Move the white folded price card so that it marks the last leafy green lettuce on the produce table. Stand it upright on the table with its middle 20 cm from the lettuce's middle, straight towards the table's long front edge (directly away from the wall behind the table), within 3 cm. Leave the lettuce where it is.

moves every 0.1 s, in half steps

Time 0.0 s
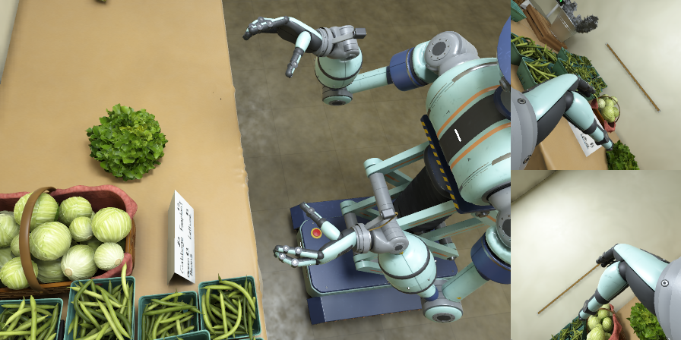C561 R515650405438498421430457557096t515488623i521606624m504606625r487607622e581738457 L531699324413502550550502587096t515512623i521394624m504394625r487393622e638759298

R504498501 L502498500
R494502488504500499500t500503501i500497501m500496500r500496500
R482510469509498496500t500507501i500493501m500493500r500493500
R465520447516496491500t500510501i500490501m500490500r500490500
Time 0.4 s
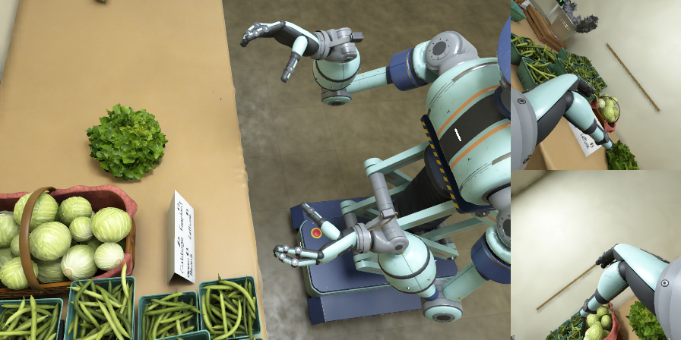C561 R513652401439502421428456554093t515493624i521600626m504601625r488601622e580738456 L531699324413502550550501587096t515512623i521394624m504394625r487393622e638759298

R451530429523494489500t500511500i500490500m500489500r500490500
R445538420528492486500t500511500i500490500m500489500r500489500
R444542415528492486500t500511500i500490500m500489500r500489500
R445544418528494486500t500506500i500489500m500489500r500489500
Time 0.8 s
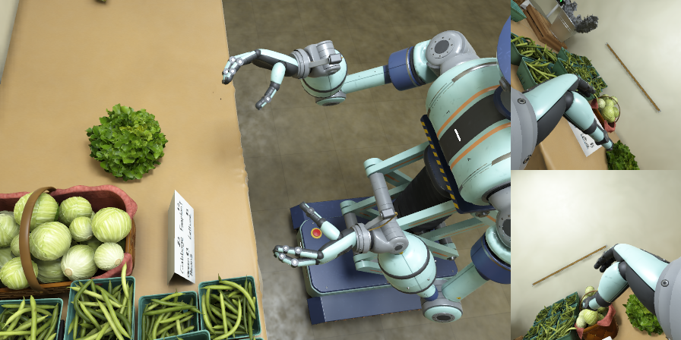C561 R501661384444523420421454542066t515506624i521587626m504587625r488588622e573732451 L531699324413502550550501587096t515512623i521394624m504394625r487393622e638759298

R447548418530494484500t500506500i500496500m500495500r500495500e463464473
R446550422530492484500t500505500i500496500m500496500r500496500
R448552424530492484500t500501500i500499500m500499500
R448556424530492484500t500508500i500494500m500496500
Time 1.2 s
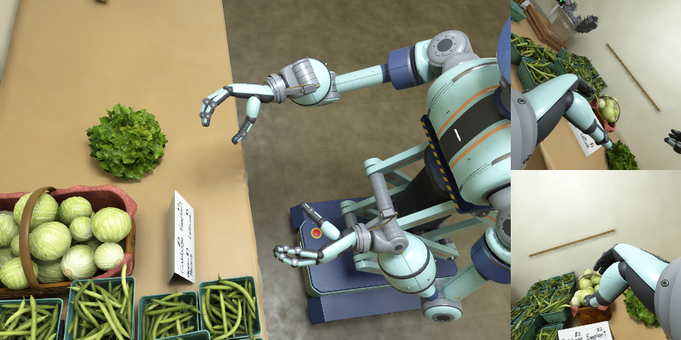C561 R489673367452547426414456527057t515510624i521582626m504582625r488582622e566725445 L531699324413502550550501587096t515512623i521394624m504394625r487393622e638759298

R447560426530492484500t500501500i500499500m500499500
R449564427532492485500t500506500i500497500m500498500e468452460
R451566429532492485500t500498500i500502500m500501500e464436469
R449566435533492483500e466434459
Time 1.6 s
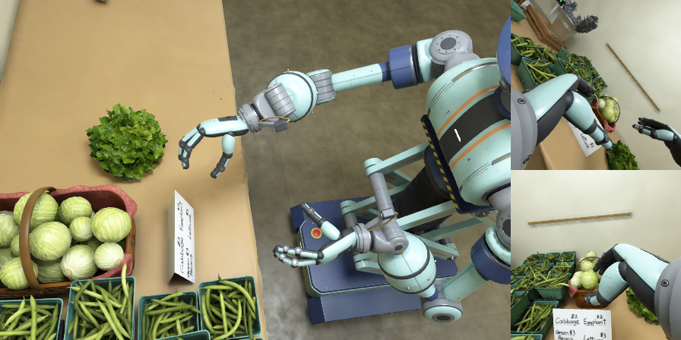C561 R478688353463568437409462513051t515514624i521580626m504581625r488582622e559715438 L531699324413502550550501587096t515512623i521394624m504394625r487393622e638759298

R449570437535492483500e473440438
R453572438533492483500t500499500e480444426
R456568443532492485500e486442417
R458564449530492484500
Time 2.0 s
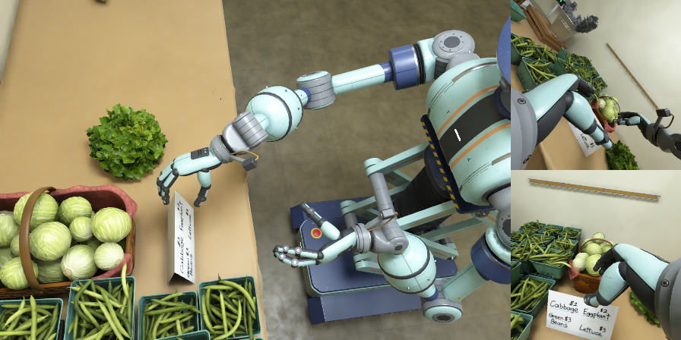C561 R469702342474583451404471500054t515512624i521581626m504582625r488582622e555703425 L531699324413502550550501587096t515512623i521394624m504394625r487393622e638759298

R467558457526492485500e497432415
R479548468521494488500e497430425
R484534480516496493500e503438435
R492518490509498496500e506454446 L504498501
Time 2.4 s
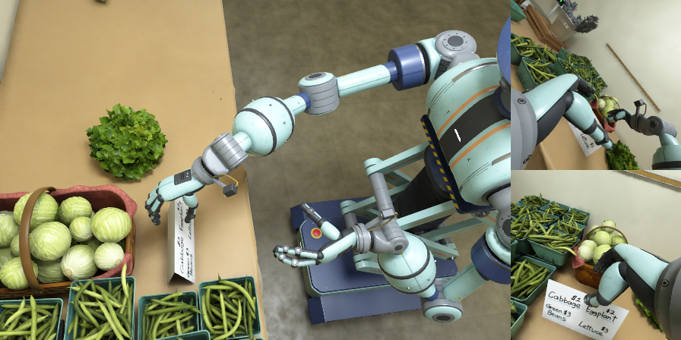C561 R462714335484593466402480491054t515512624i521581626m504582625r488582622e554691413 L531699324413502550550501587096t515512623i521394624m504394625r487393622e638759298

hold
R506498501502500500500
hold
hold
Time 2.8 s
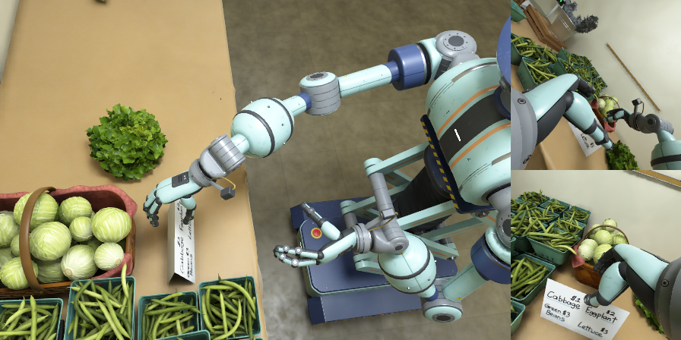C561 R461714335484593467402481491054t515512624i521581626m504582625r488582622e554689410 L531699324413502550550501587096t515512623i521394624m504394625r487393622e638759298

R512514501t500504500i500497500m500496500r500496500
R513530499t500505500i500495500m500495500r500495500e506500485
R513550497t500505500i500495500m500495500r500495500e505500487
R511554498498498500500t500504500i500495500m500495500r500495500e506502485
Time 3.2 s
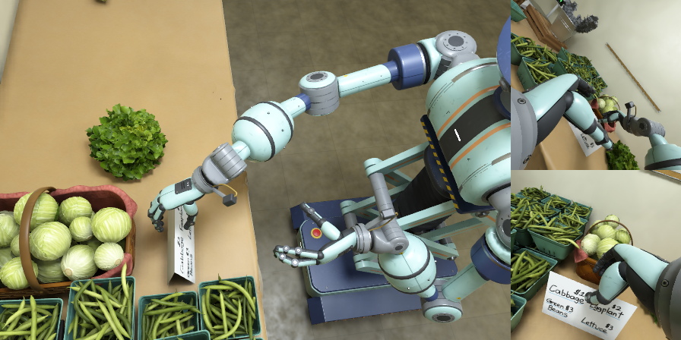C561 R462720334484593467402480491046t515517624i521577626m504577625r488578622e554690412 L531699324413502550550501587096t515512623i521394624m504394625r487393622e638759298

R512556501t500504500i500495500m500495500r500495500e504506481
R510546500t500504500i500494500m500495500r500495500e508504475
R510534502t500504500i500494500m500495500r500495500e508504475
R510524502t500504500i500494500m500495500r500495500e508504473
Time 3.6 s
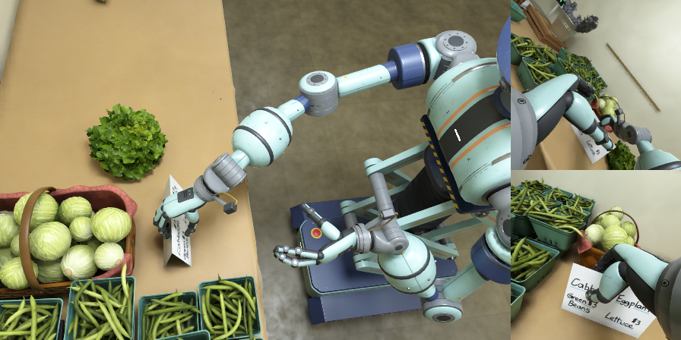C561 R462731333485593466402481490035t515521624i521571626m504571625r488572622e554692412 L531699324413502550550501587096t515512623i521394624m504394625r487393622e638759298

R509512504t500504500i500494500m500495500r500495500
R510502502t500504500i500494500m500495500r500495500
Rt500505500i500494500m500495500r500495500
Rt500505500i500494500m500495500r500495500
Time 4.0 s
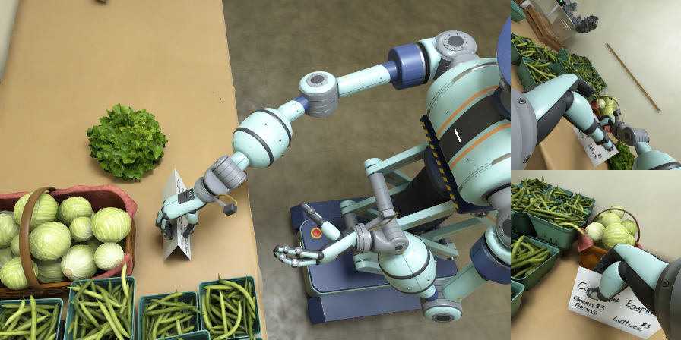C561 R462733333485593466402481490022t515526625i521562626m504564625r488565622e554692412 L531699324413502550550501587096t515512623i521394624m504394625r487393622e638759298

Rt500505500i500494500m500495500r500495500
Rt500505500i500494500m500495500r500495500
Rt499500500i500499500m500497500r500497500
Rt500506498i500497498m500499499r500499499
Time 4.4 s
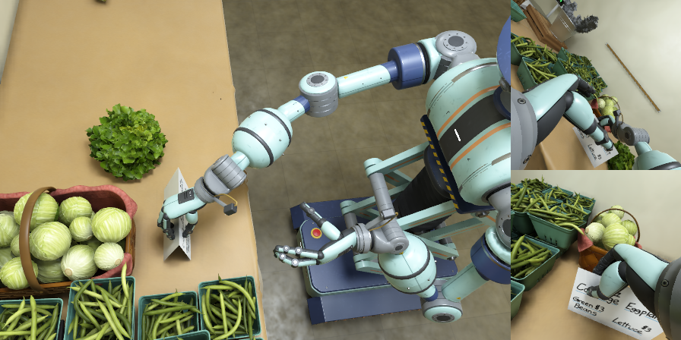C561 R462733333485593466402481490017t515527625i521559626m504560626r488560622e554692412 L531699324413502550550501587096t515512623i521394624m504394625r487393622e638759298

R509496504t500509497i500495498r500499499
R511486505
R512474511t500509498i500494499m500498499r500499500
R517462524500498498500m500497499e494480515
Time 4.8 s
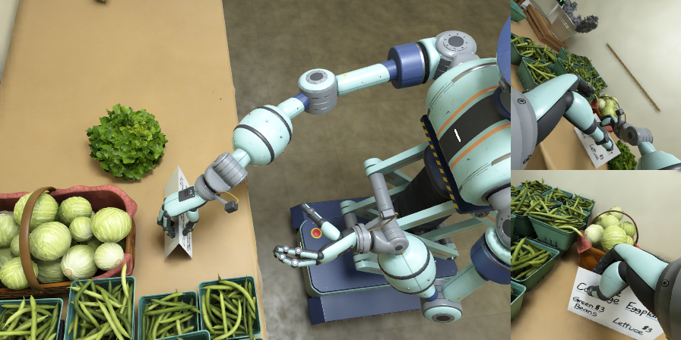C561 R463730334485593466402481490016t516529624i521559626m504561625r487561622e553691414 L531699323413502550550501587096t515512623i521394624m504394625r487393622e638759298

R523456542501498496500
R528458564501498494500
R533470581502498492500
R532480594502498492500
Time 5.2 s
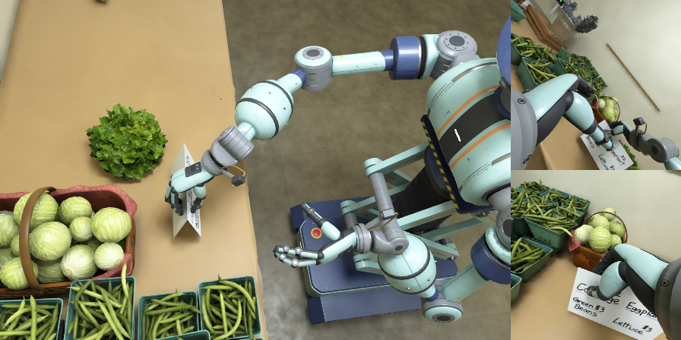C561 R468722348489594467402485489016t516529624i522558626m504560625r487561622e551688430 L531699324413502550550501587096t515512623i521394624m504394625r487393622e638759298

R531488595502498492500
R527496597502498492500e507504576
R523502598502498492500e512504573
R516504598500498492500e514506565
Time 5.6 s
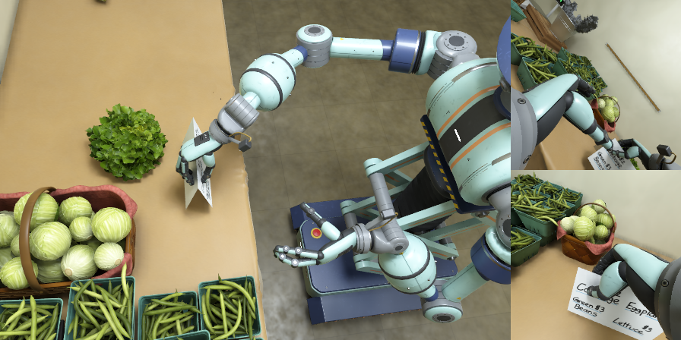C561 R473722368494594468401489488016t516529624i522558626m504560625r487561622e553688451 L531699324413502550550501587096t515512623i521394624m504394625r487393622e638759298

R512508597502498492500e517506559
R506510598502498492500
R499514594502496492500
R492518580
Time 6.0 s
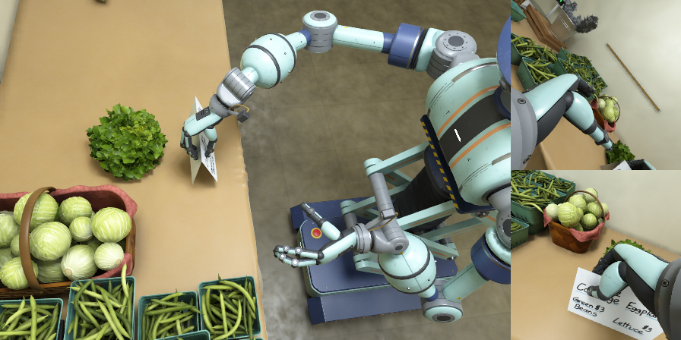C561 R473725388500595468401495486016t516529624i522558626m504560625r487561622e558689466 L531699324413502550550501587096t515512623i521394624m504394625r487393622e638759298

R487518567501498496500
R485514546501500496500
R487510530501500496500
R495506513
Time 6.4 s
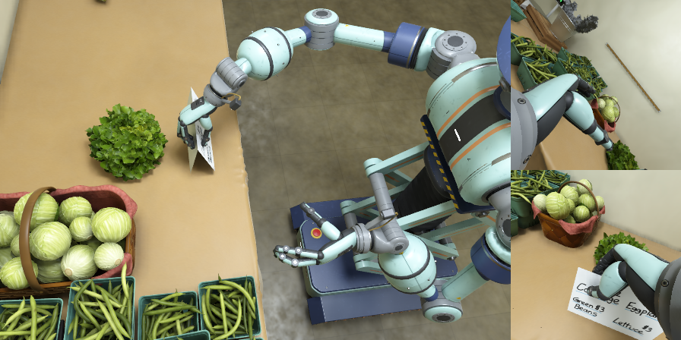C561 R470728397502595469401498485016t516529624i522558626m504560625r487561622e559691470 L531699324413502550550501587096t515512623i521394624m504394625r487393622e638759298

hold
hold
Ri499494498m500499500
hold
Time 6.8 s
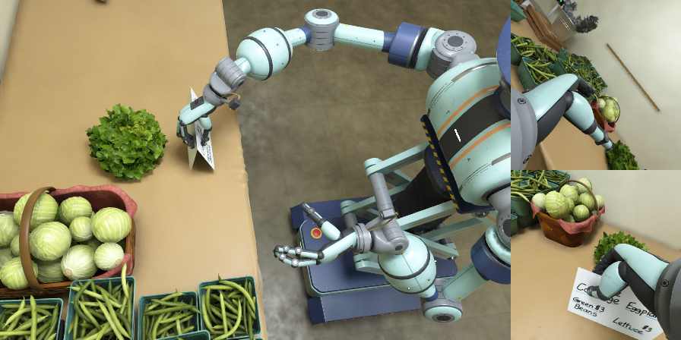C561 R470728397502595469401498485016t516529624i521558626m504561625r487561622e559691469 L531699324413502550550501587096t515512623i521394624m504394625r487393622e638759298

R502498499
R502504499
R504514499498502501500
R506520499495502503500
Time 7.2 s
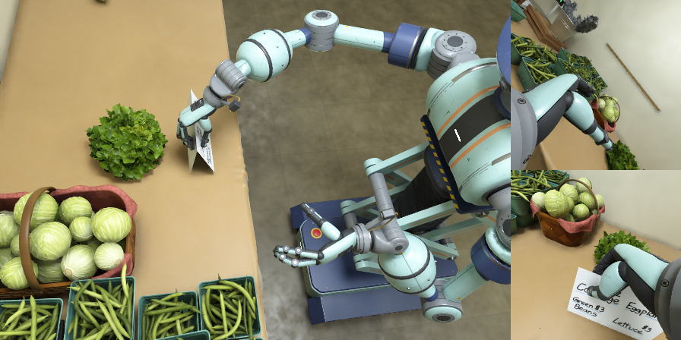C561 R470731397502595468401497486016t515529624i521558626m504561625r487561622e560692469 L531699323413502550550501587096t515512623i521394624m504394625r487393622e638759298

R506520501495502503500
R504514501498502501500
R504510501
hold
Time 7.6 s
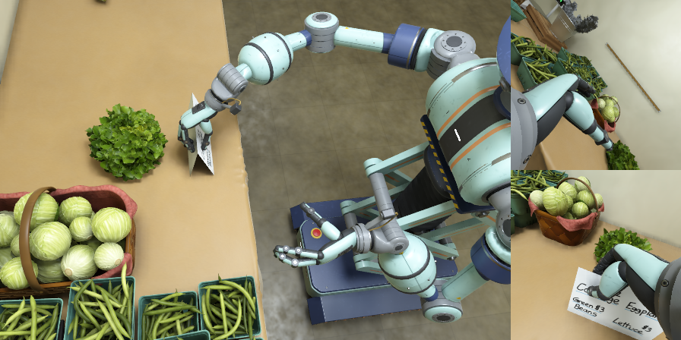C561 R470734397500594466401496487016t515529624i521558626m504561625r487561622e560694470 L531699324413502550550501587096t515512623i521394624m504394625r487393622e638759298

R504502499
hold
hold
hold
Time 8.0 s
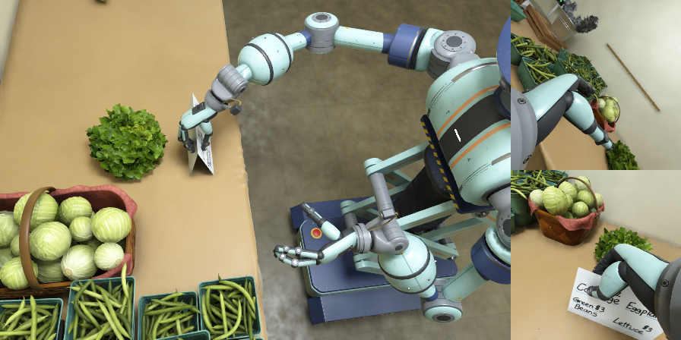C561 R470734397500594466401496487016t515529624i521558626m504561625r487561622e561694470 L531699324413502550550501587096t515512623i521394624m504394625r487393622e638759298

hold
hold
R506496501
hold
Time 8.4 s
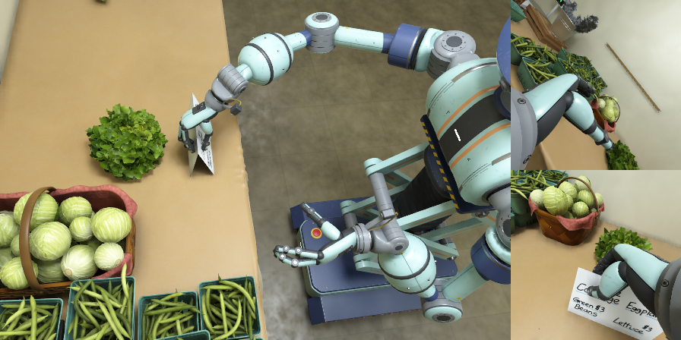C561 R470734397500594466401496487016t515529624i521558626m504561625r487561622e561694470 L531699324413502550550501587096t515512623i521394624m504394625r487393622e638759298

hold
hold
R504498499t500504499i500497499m500499500
Rt499500500i500499500m500499500r500500501
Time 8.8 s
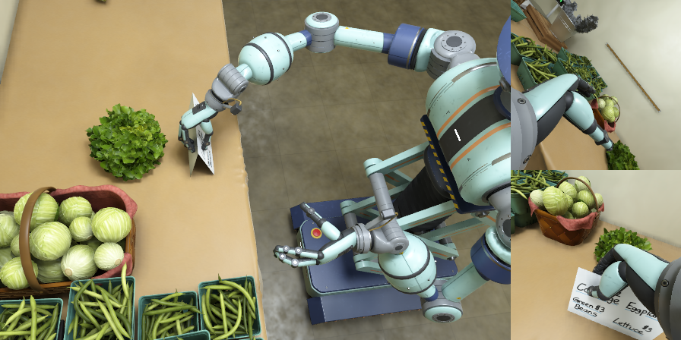C561 R470734397500594466401496487017t515528624i521559626m504561626r487561622e561694470 L531699324413502550550501587096t515512623i521394624m504394625r487393622e638759298

Rt500499500i500501500m500501500r500501500
R504494499
R504486499t500499500i500501500m500502500r500502499
R506474501i500502500m500502500r500502500
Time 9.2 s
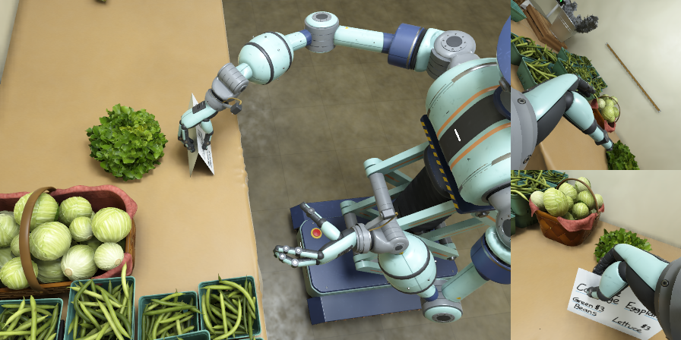C561 R470732397500594466401496487020t515527625i521560626m504562626r487562622e561694470 L531699324413502550550501587096t515512623i521394624m504394625r487393622e638759298

R507458504t500496500i500505500m500506500r500506500e491480488
R509440506t500493500i500511500m500509500r500509500
R518422512t500491500i500513500m500511500r500511500
R528410521t500490500i500513499m500511500r500511500
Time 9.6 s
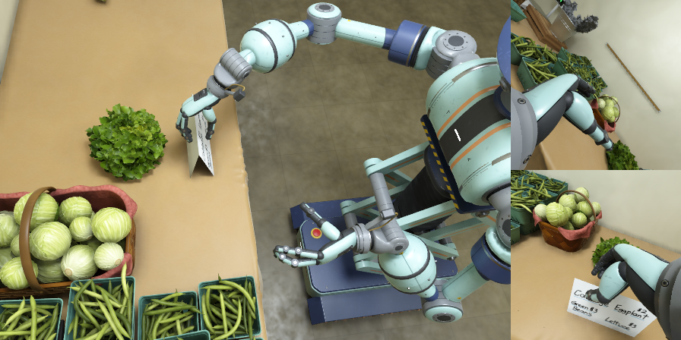C561 R473719399500594466401496487038t515519625i521572626m504572626r487573622e561688473 L531699323413502550550501587096t515512623i521394624m504394625r487393622e638759298

R538408529t500489500i500512499m500511500r500511500
R547414536t500488500i500511500m500511500r500511500
R551430536t500488500i500511500m500511500r500511500
R548444534t500488500i500511500m500511500r500511500e513476524
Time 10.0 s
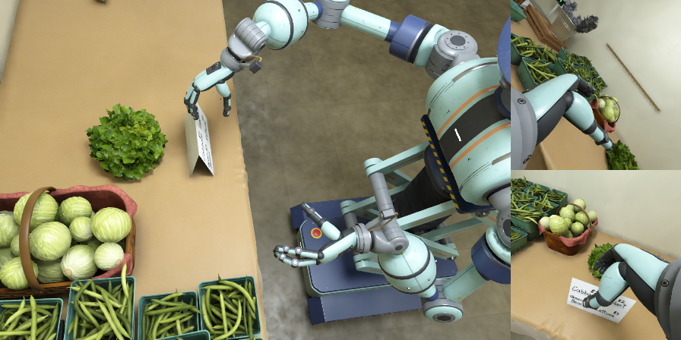C561 R482703406500594466401495487066t515505625i521586626m504586626r487586622e565682481 L531699324413502550550501587096t515512623i521394624m504394625r487393622e638759298

R539462527t500489500i500511500m500511500r500511500
R528474521t500489500i500511500m500511500r500511500
R516486512t500490498m500511499r500511500
Rt500492498i500508499m500511499r500509500
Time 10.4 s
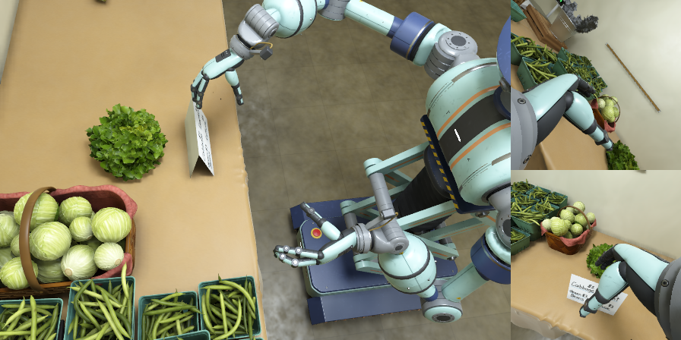C561 R486698409500594466401495487090t515493624i521598626m504598626r487599622e569679486 L531699324413502550550501587096t515512623i521394624m504394625r487393622e638759298

Ri500508499m500508500r500508500
hold
hold
hold
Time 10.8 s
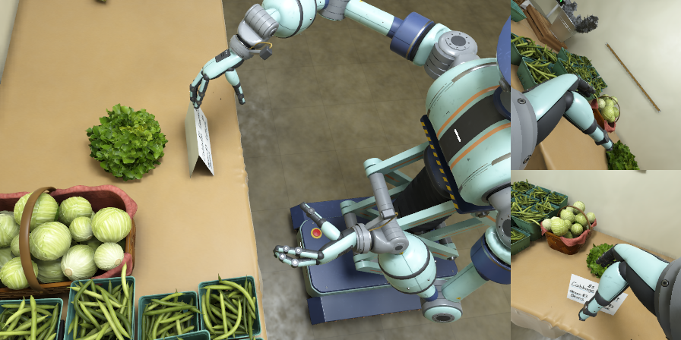C561 R486698409500594466401496487096t515488623i521604625m504606626r487607622e569679486 L531699324413502550550501587096t515512623i521394624m504394625r487393622e638759298

hold
hold
hold
hold
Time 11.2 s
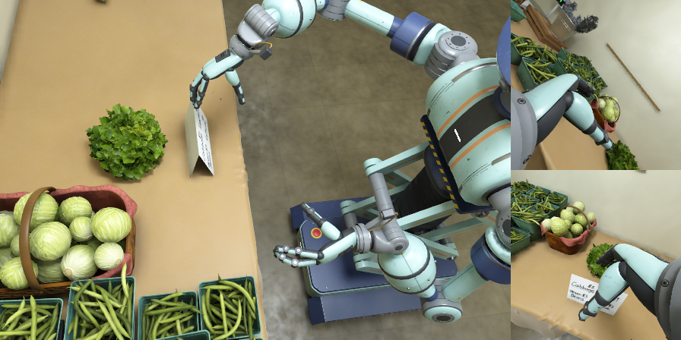C561 R486698409500594466401496487096t515488623i521604625m504606626r487607622e569679486 L531699324413502550550501587096t515512623i521394624m504394625r487393622e638759298

hold
hold
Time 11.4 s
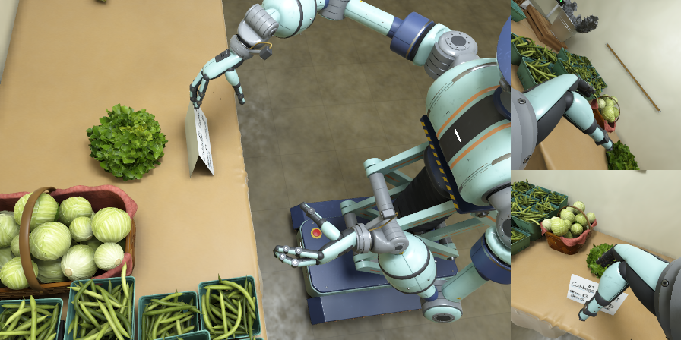C561 R486698409500594466401496487096t515488623i521604625m504606626r487607622e569679486 L531699324413502550550501587096t515512623i521394624m504394625r487393622e638759298

hold
hold
hold
hold
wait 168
done
